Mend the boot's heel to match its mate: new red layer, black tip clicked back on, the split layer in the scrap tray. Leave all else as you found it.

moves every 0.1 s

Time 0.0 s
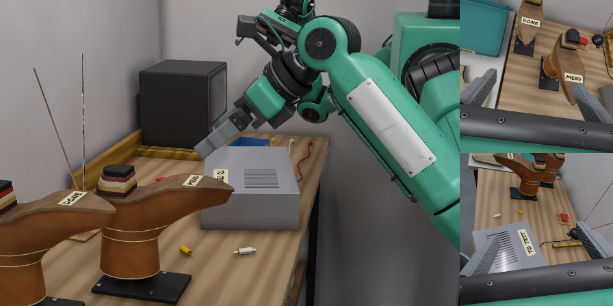C518 R521549603451550429415457529110e571600687 L497558453429566526528492596110e593587406

R501499501 L501499501
B500504500
B500513500
B501526500
B501538500
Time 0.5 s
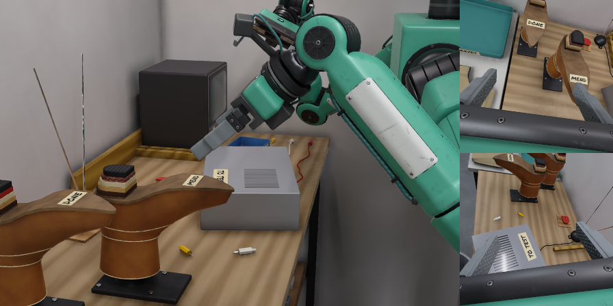C518 R520549597451550429415457530110e570600682 L495558447429566525528493596110e592587401

B501548500
L501501496 B501556500
R502499499 L502499499 B501561501
B501563501
B501562500
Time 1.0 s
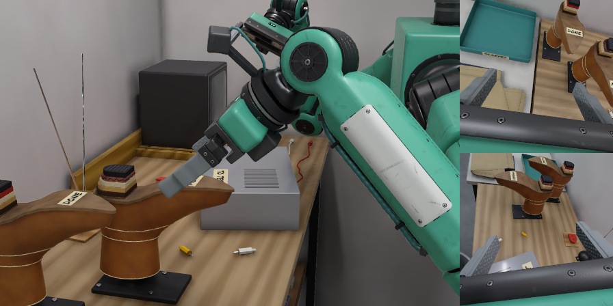C518 R512549564451550429414457529110e562600652 L487558414429566526527492596110e585587371

B501559500
B501553500
B501544500
B500534500
B500521501
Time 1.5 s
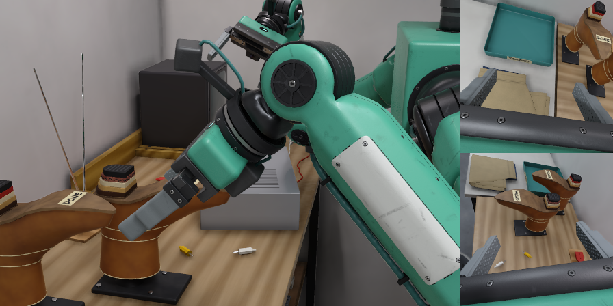C518 R506549540451550429414457529110e557600627 L482559390429566526528492596110e579587345

B500509501
hold
hold
hold
hold
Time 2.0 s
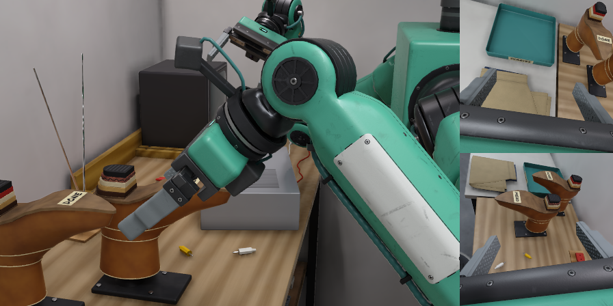C518 R506549540451550429414457529110e556600624 L482558390429566526527492596110e578587343

R499500499500502499461 L499501505500500499460
R497502502499505498500 L497501516499500499460
R493505503499509496500 L494502531498500497469
R490508503499513494500 L492504542497500496500
R487509502498515493500 L489505547497500496500
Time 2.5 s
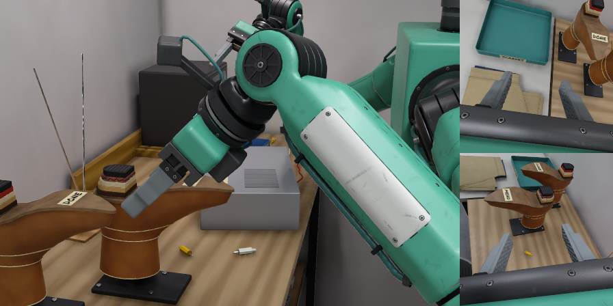C518 R501552540444553436417464543071e555599624 L478561403433570524527494596068e573577340

R487509502498516493500 L488506549498499495500
R487509503498517492500 L489506550498499495500
R488509503498517492500 L489505551497500495500
R488509503499516493500 L489505551497500495500
R488509503499516493500 L489505552498500495500e457426521
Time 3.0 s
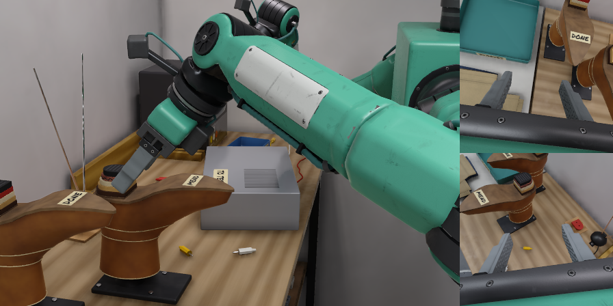C518 R494558541435561454430477568071e550597622 L470565430440578519525496597068e554541340

R488509503498516492500 L489506552498500496500
R488509502498516492500e489492495 L488506552498500495500
R488509503499517493500e491485502 L488505552498500495500
R489509503499517493500e491480505 L489505552498500495500
R490509503498516492500e491480505 L489505552498500495500
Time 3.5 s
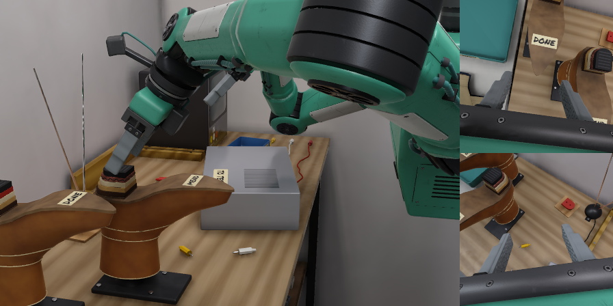C518 R486563542433569473452488587071e544590620 L463569457448584515524497597068e529509361

R489509503498516492500e491480503 L489505552498500496500
R489509502498516493500e490480500 L489505551498500496500
R490509501498516493500e490480500 L489505551498500495500
R490509502498516492500e489480498 L489506550498500495500
R489508502498516492500e489480497 L490506549498501495500
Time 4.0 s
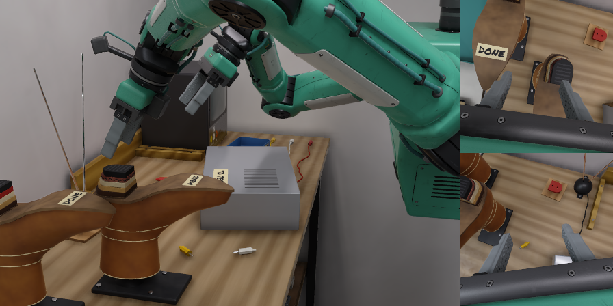C518 R479569543439579490480496598071e539579621 L455573484457590511524499597068e510497391

R490509501499516492500e489481496 L492508541499501496500e474509541
R491509501499516493500e489481496 L494511531499500498500e471532524
R490509500498516493500e489482495 L496513519e474540511
R489508500498516493500e490482494 L497512509e483532505
R491508500498516493500e490481493 L499506504501500500500e491517502
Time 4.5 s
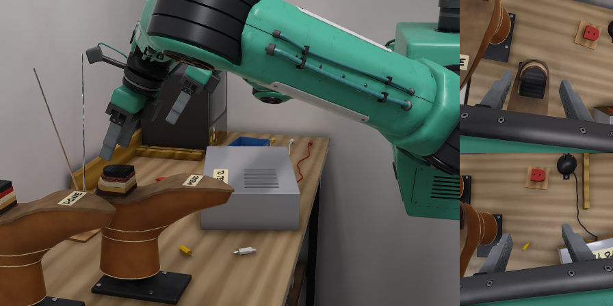C518 R473575543450587505510500600071e533569618 L452579496460591510524500597068e497509403

R493507500499514493500e491482494 Le496507501
R495505500499510495500e493485495
R497503501499506497500e496490497
R499501501499503499500
hold
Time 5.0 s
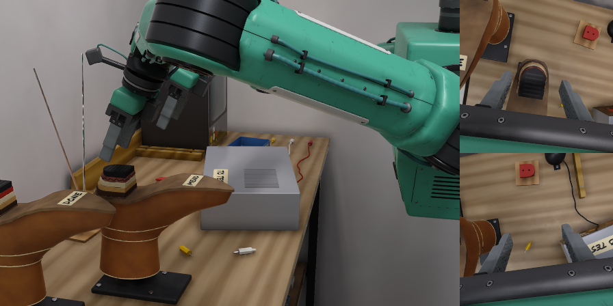C518 R471577543458590510524500597071e530562616 L452579497460591510524499597068e497511403

R501499500500500500500
hold
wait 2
R502498500 L502499500
R503498500 L503498500
hold
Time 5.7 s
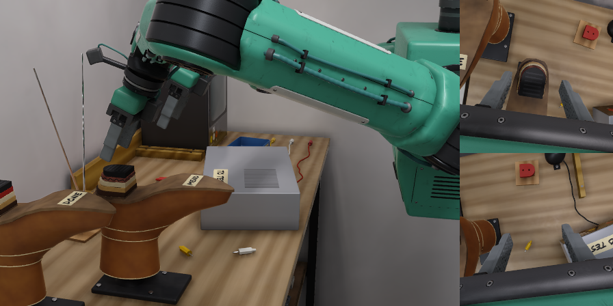C518 R471577543458590510524500597071e530562616 L452579497460591510524499597068e497511403

hold
hold
L501505500
L502511499
L503515498499501500500
R501499500 L503515498
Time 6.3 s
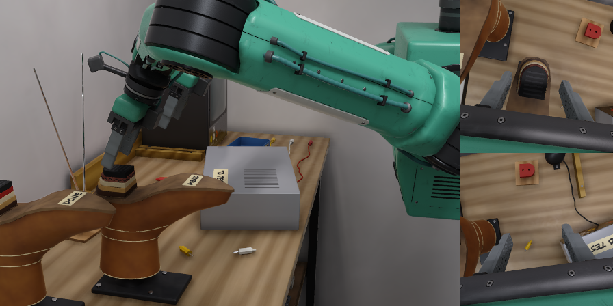C518 R471577543458590510524500597071e530562616 L452583496460591510524500597068e496512403

L502512499e498502502
L501507499
L501502500
hold
hold
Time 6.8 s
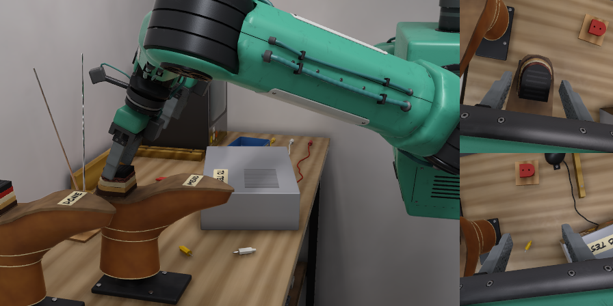C518 R471577543458590510524500597071e530562616 L453587496460591510525500597068e496512403

L501499500500500500460
L501499500500500500460
L501499500500500500460
L501499500500500500460
L502498500501500500490
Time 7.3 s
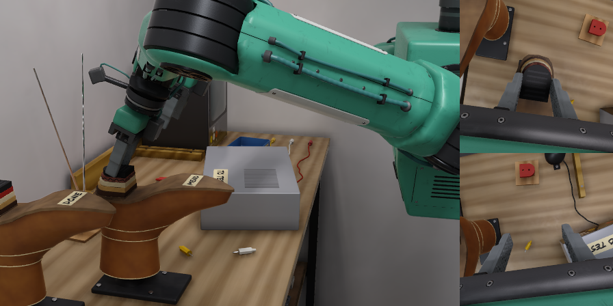C518 R471577543458590510524500597071e530562616 L453587496460591510525500597040e496512403

L502493500501500500490
L502486500500500500490
L502478500
R501499499 L502479499
R498499495e496497495 L500480496
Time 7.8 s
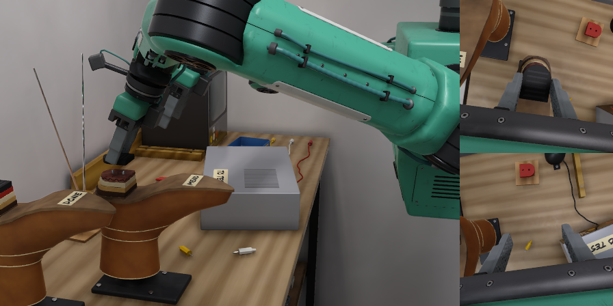C518 R471577543458590510524500597071e530562616 L453580496460591510525500597040e497509402

R495499488e493489493 L499481491
R491499476e487480486 L498487477e507503478
R487499465e482472478 L497493462e514501468
R483498458e480466471 L495497450e520498462
R482497456e479475465 L494498445e523501459
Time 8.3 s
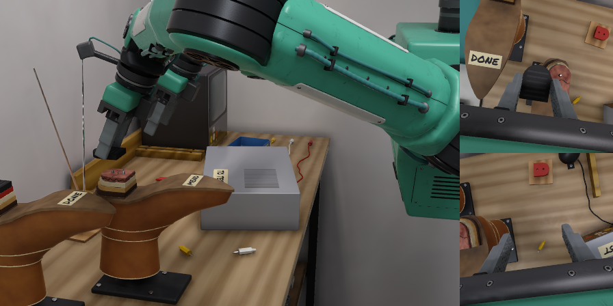C518 R465577529458590511524499597071e523550607 L451575481460591510525500597040e505507389

R482498456 L494499445e525500460
R482500456500501500500 L494500446e525504462
R482499457 L494499448
R483499459 L495499451
R486503467 L497499464
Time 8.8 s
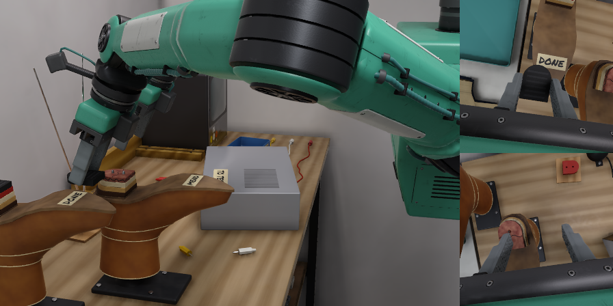C518 R455577505458590512525499597071e514545583 L448575452461591511525499597040e519511368

R490508476499500501500 L499499478
R494510486 L500498492
R497510493 L501498499
R500506497
hold
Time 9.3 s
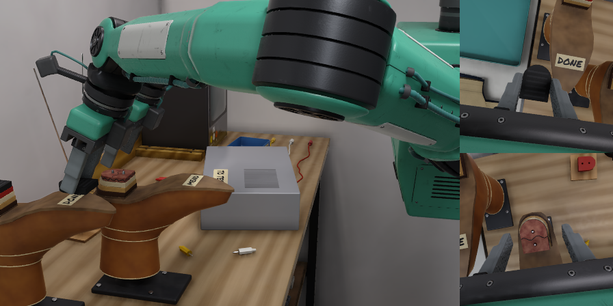C518 R452582497458590511525500597071e512547575 L448575446460591510525500597040e522513364

hold
hold
hold
hold
R501499502 L501499502
L501498502
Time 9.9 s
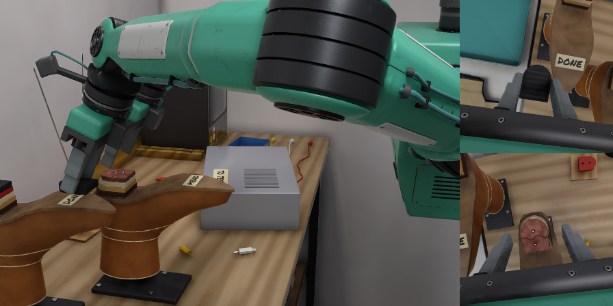C518 R452581497458590511525500597071e512547575 L448575446460591510525500597040e522513364

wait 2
R502499501
hold
R502501500
R502505497500499500500
R502510496
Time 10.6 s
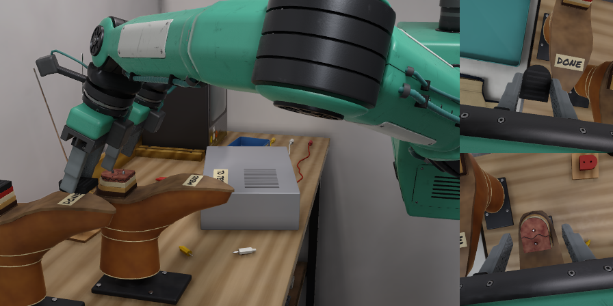C518 R452583496458590511524500597071e512548575 L447575446460591510525500597040e522513365

R501513497500499500500
R501512499
R501508500
R502505501
L502499501
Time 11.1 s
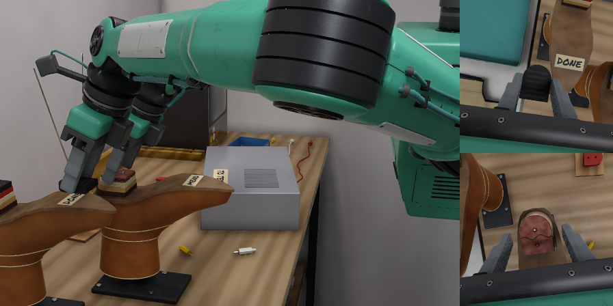C518 R452589495458590511524500597071e512551575 L447575446460591510525500597040e522513365

hold
R501498501500500500493
hold
R501499500500500500493
hold
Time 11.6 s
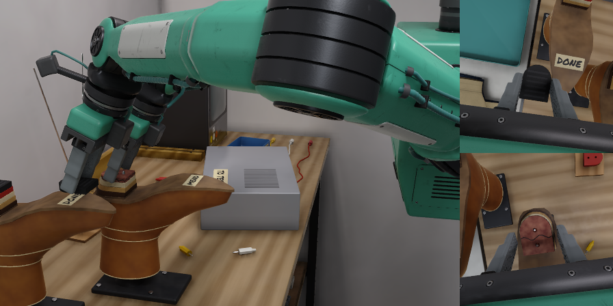C518 R452588495458590511524499597057e512551575 L448575446460591510525500597040e522513365

R502499501500500500493
hold
R501499501500500500493
hold
R502499501500500501493
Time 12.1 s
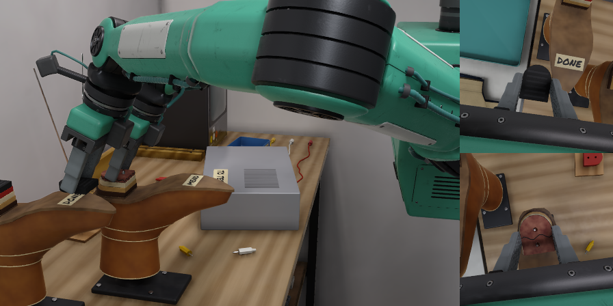C518 R452588495458590511524499597044e512551575 L448575446460591510525500597040e522513365

R502499501
R501498501500500500493
R501492501500500500504
R502485501
R502479501
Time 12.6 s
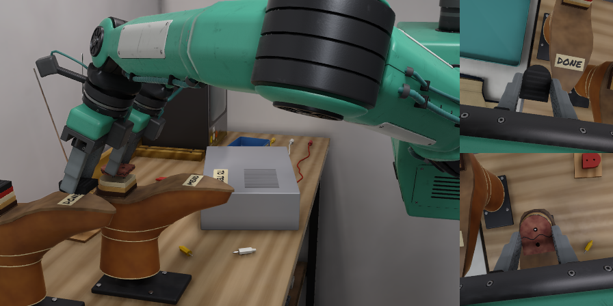C518 R452585495458590511524499597043e512549575 L447575446460591510525500597040e522513365

R503476504
R506479514
R510486526
R515493539499501500500
R519497548
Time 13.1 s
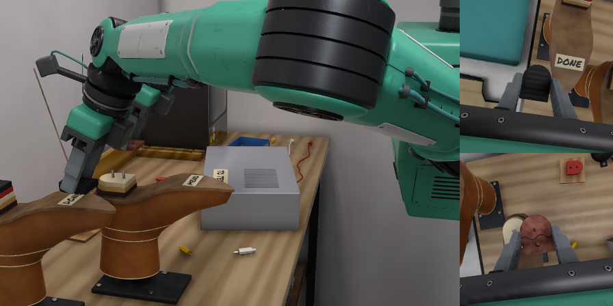C518 R456577508457590510524500597043e514545585 L447575446460591510525500597040e522513365

R520499553500502499500
R520499552
R520499552
R520499552500501500500
R521499552500502500500
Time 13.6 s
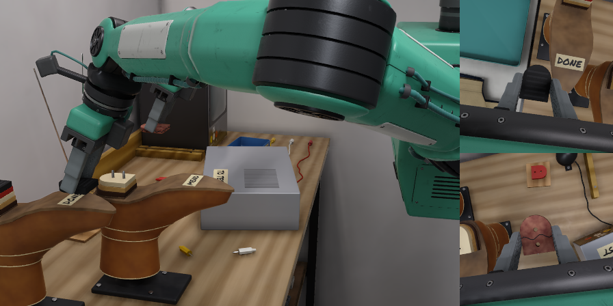C518 R466577536458590511526500596043e525548611 L448575446460591510525500597040e522513364

R521500552
R520499552
R519499551500501500500
R520500552500502500500
R520501552
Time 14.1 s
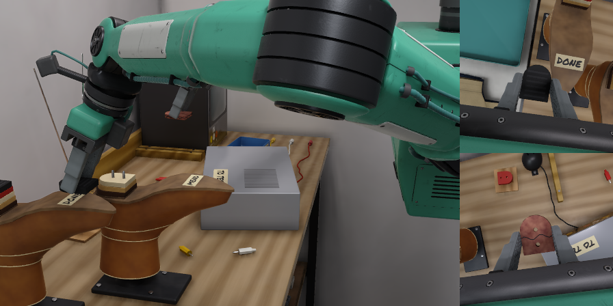C518 R475577565458590512529500596043e544550633 L448575446460591510525500597040e522513364

R520502552501501500500
R520504551501502500500
R520507551
R520508550500501500500
R520510551500501500500e550502521
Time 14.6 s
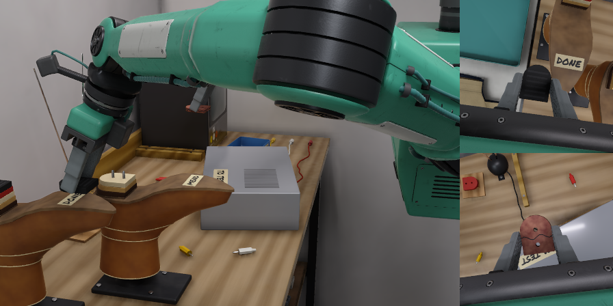C518 R485581593458590513530500595043e569553649 L448575446460591510525500597040e522513364

R519512550e548500517
R519514549500502500500
R519515548
R519517548
R519518548501501500500
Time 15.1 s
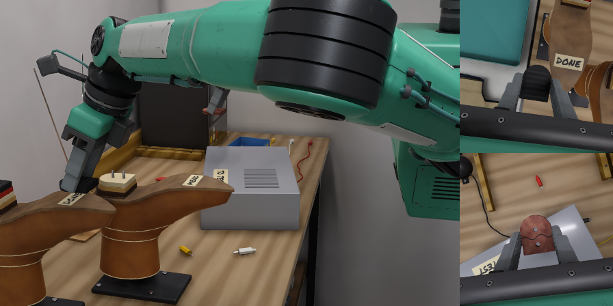C518 R493590620459590514532500595043e595554657 L448575446460591510525500597040e522513364

R519518548501502500500
R519517547
R519517547500501500500
R519517547500501500500
R518518547500502500500
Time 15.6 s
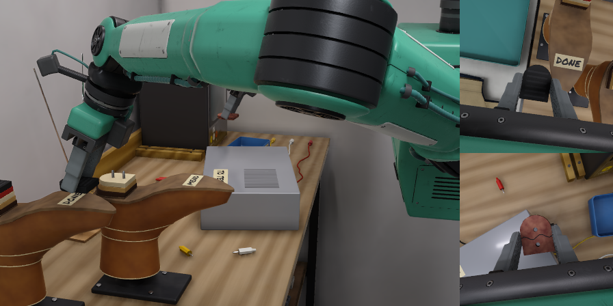C518 R502600646459590515535500594043e615552658 L448575446460591510525500597040e522513365

R518518547
R519517547
R519517547500501500500
R519517547
R519517548501502500500
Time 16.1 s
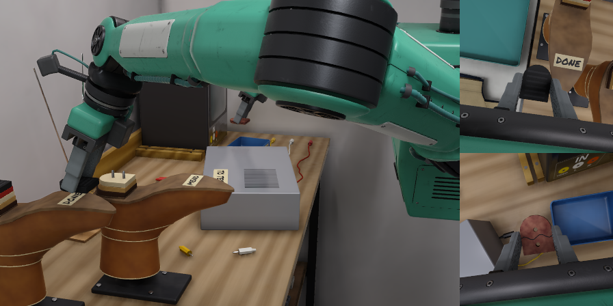C518 R511610673460590516537500593043e626550657 L448575446460591510525500597040e522513365

R519517547
R518518546
R516519541500501500500
R514520534
R510521524
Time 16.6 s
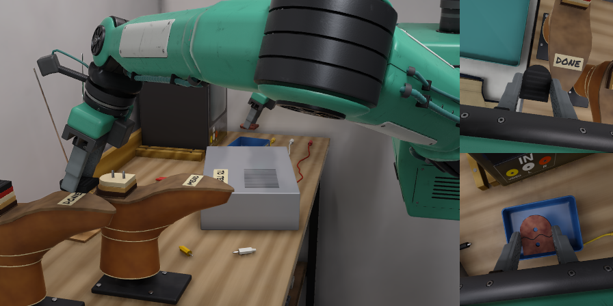C518 R519622696460590517538500592043e627550656 L448575446460591510525500597040e522513365

R507521515
R504518509
R503514505
R502507502
hold
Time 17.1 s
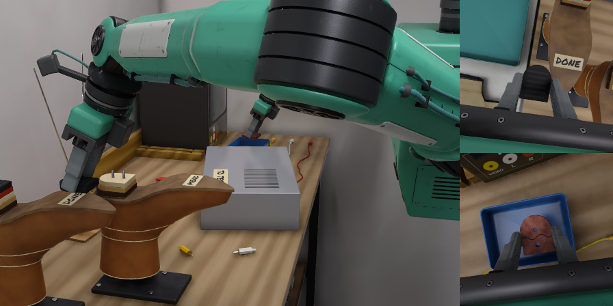C518 R520630700460590517538500592043e625552657 L448575446460591510525500597040e522513365

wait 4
R500498497
hold
R500498498
hold
hold
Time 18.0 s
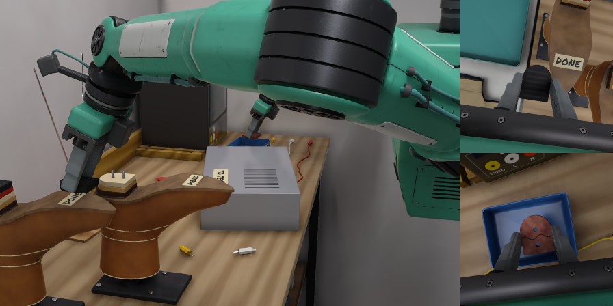C518 R520630699460590517538500592043e625552657 L448575446460591510525500597040e522513365

R500499498
R497502494
R494507491
R494517492
R497525495e490504502
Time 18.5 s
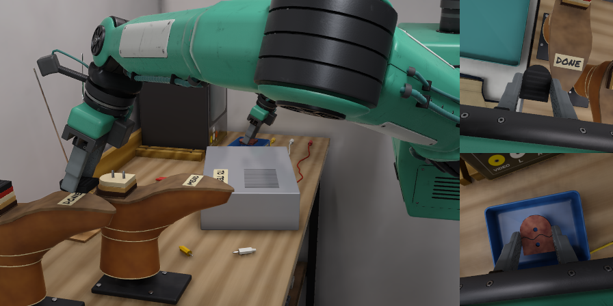C518 R518636696460590517538500592043e623553657 L448575446460591510525500597040e522513365

R500523498
R500516499
R502513498
R501508499
hold
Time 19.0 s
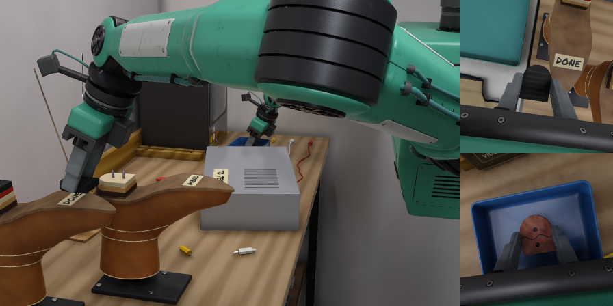C518 R518643696460590517539500592043e620555657 L448575446460591510525500597040e522513365

R501502499
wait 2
R501500499
R500499500500500500512
R500498500
hold
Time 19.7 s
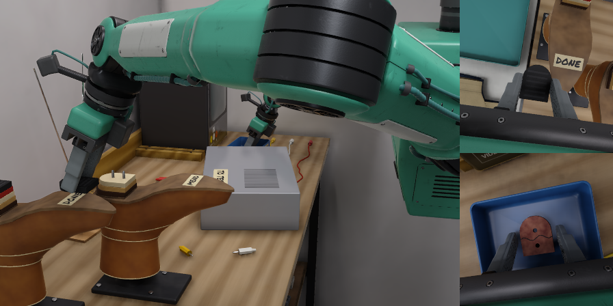C518 R517643696460590517539500592055e620555657 L448575446460591510525500597040e522513365

hold
R501497499
R501491499
R501483499
R501471499
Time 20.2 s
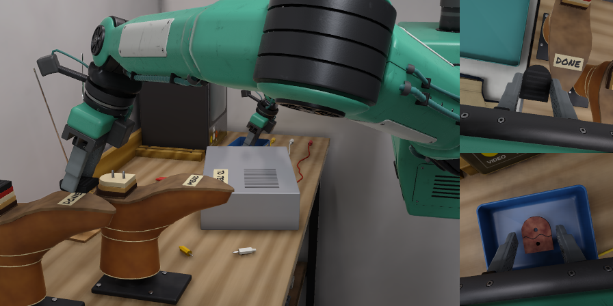C518 R518638696460590517539500592055e621554657 L448575446460591510525500597040e522513365

R501460498
R501451498
R499448497500500501525
R493450490
R486457480
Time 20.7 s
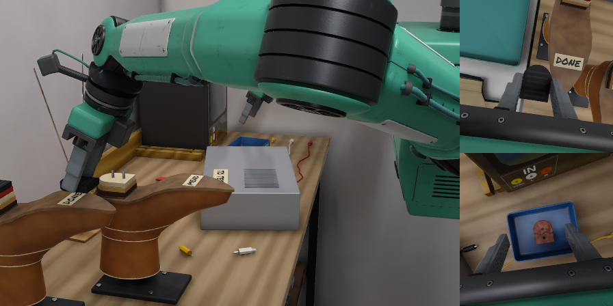C518 R516613693459590517539500592080e627549656 L448574446460591510525500597040e522513365

R478471469
R472487461
R468495458
R468498457
R468499457e472507503
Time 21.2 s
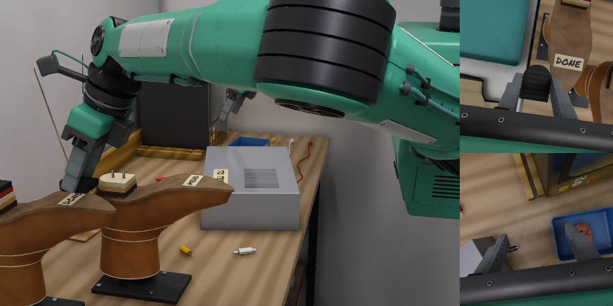C518 R500607672460590517539500592080e618552657 L448575446460591510525500597040e522513365

R468499456e469505502
R468498456501500501500
R469499457
R469500457
R468500457
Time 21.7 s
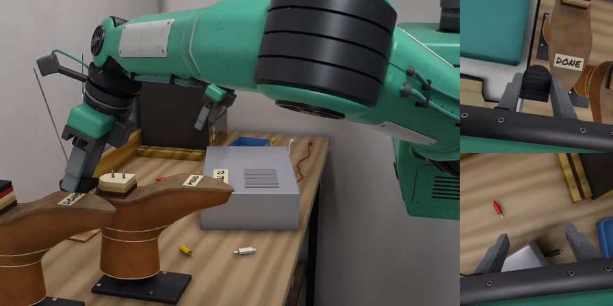C518 R483608648459589518539499592080e600556657 L448575446460591510525500597040e522513365

R468499457
R469498457500499501500
R469499457
R469499458
R469499458e455503485
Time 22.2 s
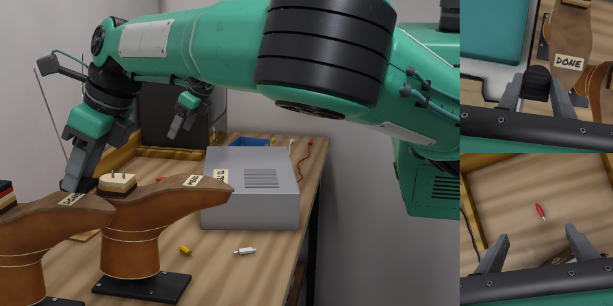C518 R466607625458589517538500593080e578561652 L448575446460591510525500597040e522513364

R468500456
R468499457
R469499457
R470499458
R469500457
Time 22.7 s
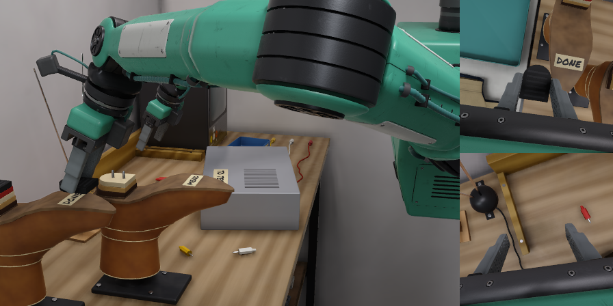C518 R450608601458589517538500593080e555563640 L448575446460591510525500597040e522513364

R469499458
R469499458500499501500
R470499458
R470499457
R469498458
